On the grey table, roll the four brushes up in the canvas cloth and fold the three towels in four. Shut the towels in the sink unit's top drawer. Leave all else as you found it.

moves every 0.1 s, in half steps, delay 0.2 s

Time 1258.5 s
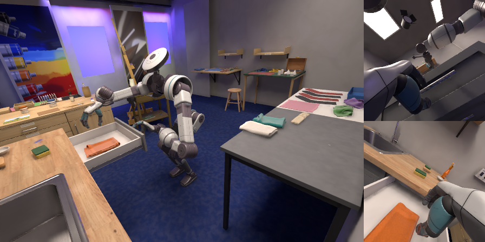C524 R332613519487598487429481432059t521518654i530598655m506598655e307603644 L390653552427521434515598514038t521472653i530413655m506414654e499672496

R495468542493498508500 Lt500502500
R497488516 Li500499500
hold
hold
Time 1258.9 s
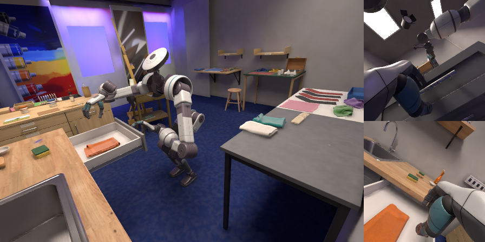C524 R331604530480596480432471433059t521518654i530598655m506598655e307600655 L390653552427521434515598514055t521480653i530404655m506405654e499672496

hold
hold
hold
R500502500
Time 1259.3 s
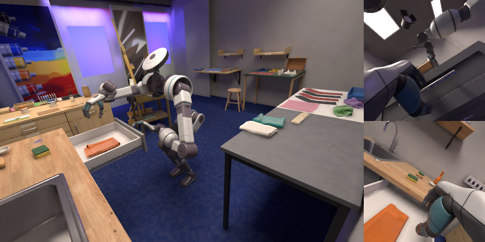C524 R330604530480596480432472433059t521518654i530598655m506598655e306600654 L390653552427521434515598514055t521480653i530404655m506405654e499672496

hold
hold
hold
B497499500
B488498500
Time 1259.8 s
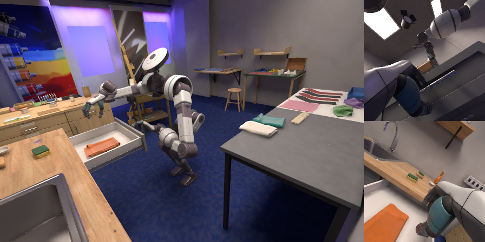C524 R330605530480596480432472433059t521518654i530598655m506598655e306600654 L390653552427521434515598514055t521480653i530404655m506405654e499672496

B475496500
B462493500
B451491500
B443489500
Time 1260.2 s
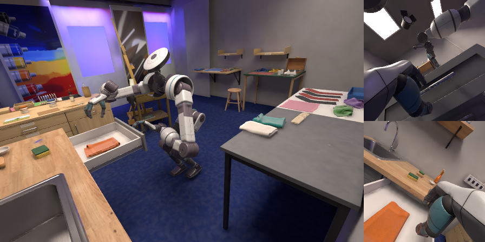C524 R336605537480596481432472432059t521518654i530598655m506598655e312600661 L395654559427521434516598514055t521480653i530404655m506405654e505672503

B437489500
B435488500
B436488500
B440489500
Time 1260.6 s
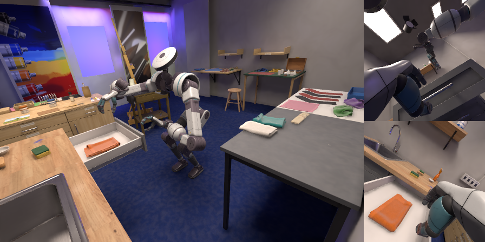C524 R350605554480596480432472433059t521518654i530598655m506598655e324600676 L409653576427521434516598514055t521480653i530404655m506405654e516672517

B446490500
B455492500
B466494500
B479496500
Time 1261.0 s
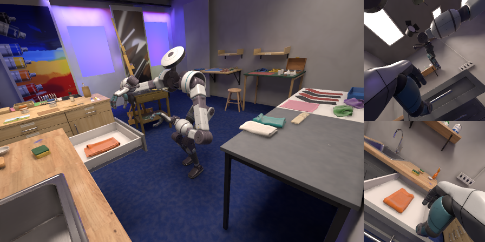C524 R367604576480596480432472433059t521518654i530598655m506598655e343600700 L427653598427521434515598514055t521480653i530404655m506405654e535672541

hold
B500500504
B502501510
B501501518
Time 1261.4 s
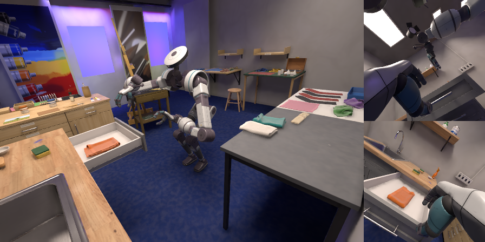C524 R370604580480596480432472432059t521518654i530598655m506598655e346600704 L430653602428521434515598514055t521480653i530404655m506405654e539672546

B500501524
R502498502 B500502531
L500500500 B501502538
B501502545
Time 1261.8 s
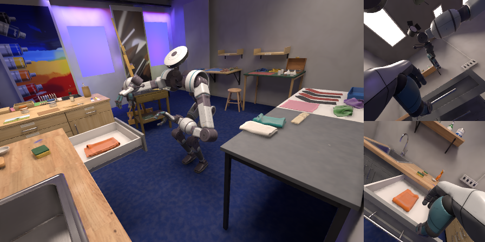C524 R377604570481596479436472428059t521518654i530598655m506598655e345600692 L435653596432521430514598515055t521480653i530404655m506405654e548672547

B501503551
B502503556
B502503561
B502504566
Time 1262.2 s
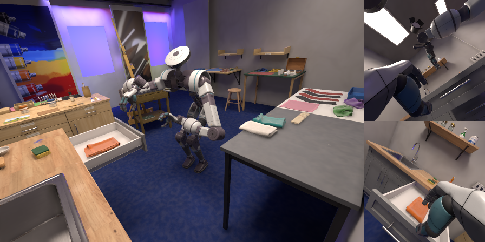C524 R391605552484596477446472421059t521518654i530598655m506598655e344601673 L446653585441521422513598517055t521480653i530404655m506405654e561672550

B502504571
B503504575
B503504579
B503505582
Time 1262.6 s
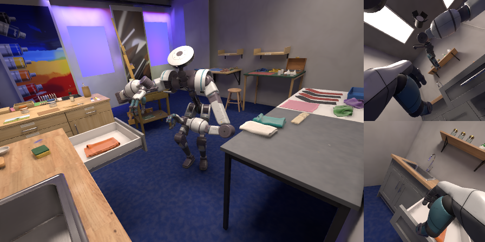C524 R423605525490596474465472411059t521518654i530598655m506598655e351600629 L469653569460521411509598519055t521480653i530404655m506405654e591672562

B503505584
B503505586
B503504588
B503504589
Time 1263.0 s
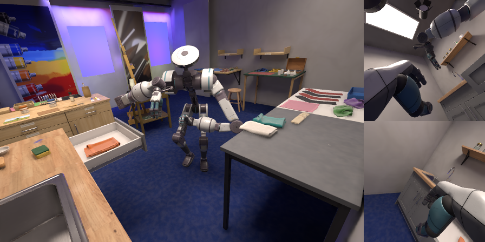C524 R458605507495596473484472405059t521518654i530598655m506598655e363600599 L493653560480521404504598521055t521480653i530404655m506405654e612672575

B503505589
B503505588
B502505587
B502505586
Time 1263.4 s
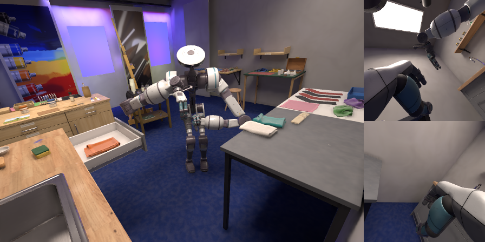C524 R510605494503596472512472405059t521518654i530598655m506598655e397600551 L529653555508521403498598521055t521480653i530404655m506405654e640672607

B503505584
B503504581
B503504578
B503504574
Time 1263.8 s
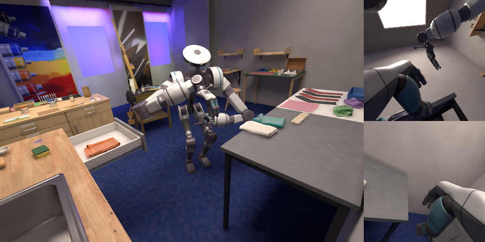C524 R550605495509596474532472409059t521518654i530598655m506598655e423600529 L556653559529521406494598520055t521480653i530404655m506405654e651672630

B502504570
B502504566
B502503561
B502503555
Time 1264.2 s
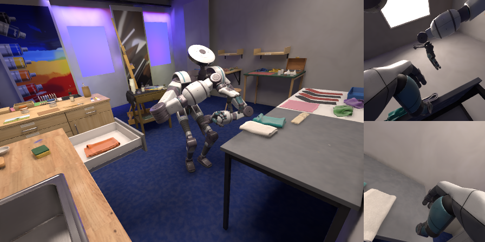C524 R592605506515596477552472420059t521518654i530598655m506598655e466600507 L583653569550521416489598518055t521480653i530404655m506405654e660672664

B502503549
B502502543
B501502537
B501501530
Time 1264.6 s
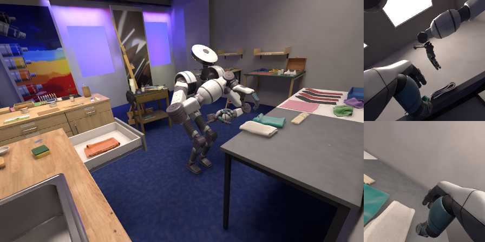C524 R617605517518596479564472428059t521518654i530598655m506598655e492600500 L599653578561521424487598516055t521480653i530404655m506405654e661672684

B501501523
B501501516
B500501509
hold
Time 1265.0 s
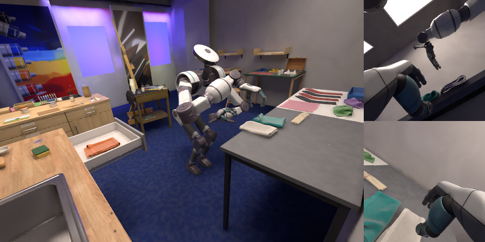C524 R628605524520596480568472433059t521518654i530598655m506598655e503600498 L605653583567521428486598515055t521480653i530404655m506405654e660672692

hold
hold
hold
hold
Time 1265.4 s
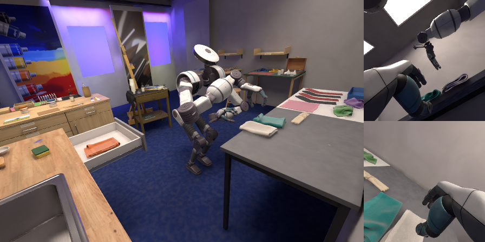C524 R629605525520596480569472433059t521518654i530598655m506598655e506600498 L606653584567521429486598515055t521480653i530404655m506405654e660672694

hold
hold
L529496490502502502500t500502500i500499500m500498500
L558494478504504504500t500505500i500495500m500495500
L572492473506506504500t500507500i500493500m500493500e553448516
